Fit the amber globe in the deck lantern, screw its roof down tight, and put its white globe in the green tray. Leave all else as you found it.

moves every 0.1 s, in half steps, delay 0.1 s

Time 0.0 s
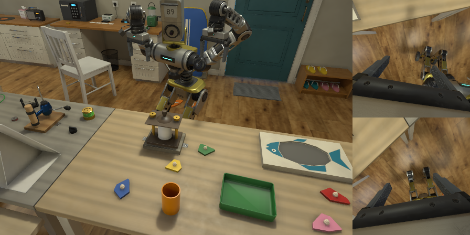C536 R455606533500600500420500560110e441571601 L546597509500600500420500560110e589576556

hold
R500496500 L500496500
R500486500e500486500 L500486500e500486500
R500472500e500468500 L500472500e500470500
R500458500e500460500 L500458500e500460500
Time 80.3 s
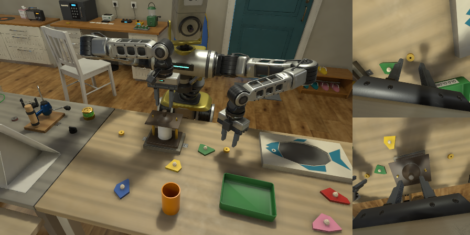C536 R490616434500600500403500523043e423568459 L556647419500600500564500423042e622584447

L520384494500554500500e503470517
L517394494500550500500e497470511
L513422496501536499500e496478504
L506452497501522499500
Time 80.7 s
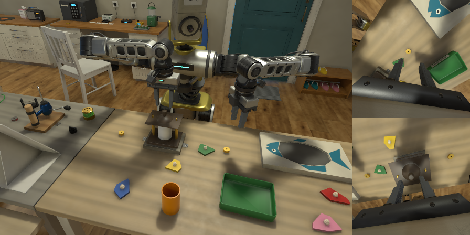C536 R490616434500600500403500523043e423568459 L560622418499600500529500404042e624578451

L503480497500510500500
L501494499
hold
hold
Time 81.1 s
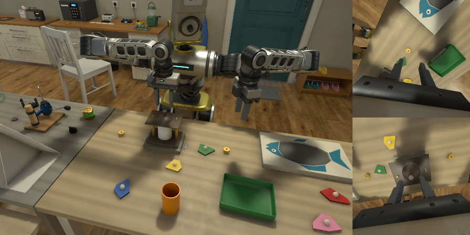C536 R490616434500600500403500523043e423568459 L561615418500600500519500402042e623577451

R500510500500500500496
R500524500500500500490
R500536500
R499540501
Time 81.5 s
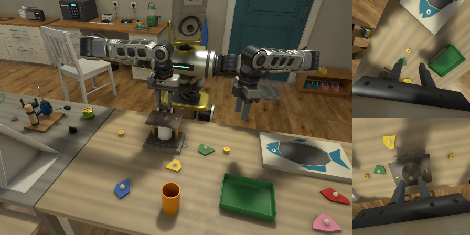C536 R491619434500600500403500523033e423569459 L561615418500600500519500402042e623577451

R500534503
R500524500
R501512499
R500504500
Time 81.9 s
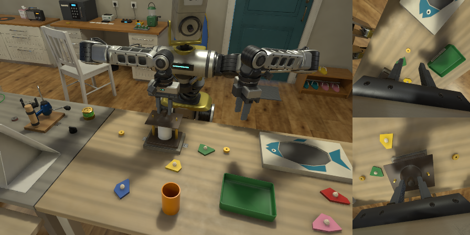C536 R490626435500600500403500523033e422573458 L561615418500600500519500402042e623577451

hold
R500500500500500500468
hold
hold
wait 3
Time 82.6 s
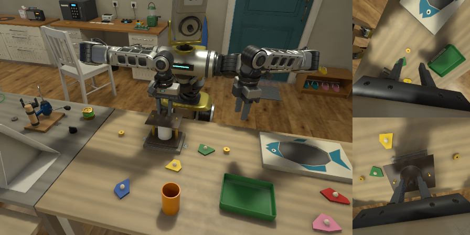C536 R491626435500600500403500523033e422573458 L561615418500600500519500402042e623577451

hold
hold
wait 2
R500486500
R500472500
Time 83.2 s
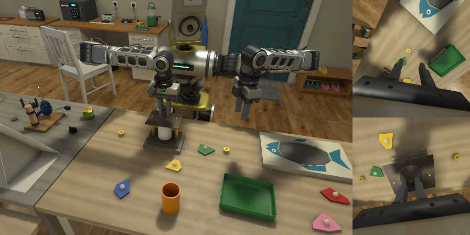C536 R491626435500600500403500523019e422573458 L561615418500600500519500402042e623577451

R500460500
R496456501 L499500501500502500503
R483464506 L484502504
R465476507 L466506509500500500505
